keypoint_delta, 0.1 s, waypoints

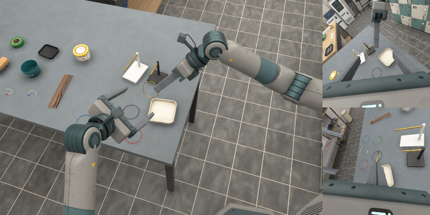R -47 781 548, -71 69 -11, 35 49 80, 1. L -112 719 447, 41 55 73, 68 34 -64, 111. Camera 916, -4 86 51, 100 5 0

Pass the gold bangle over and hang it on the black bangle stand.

R480508513524528541524517536 L500494489488500523455519491
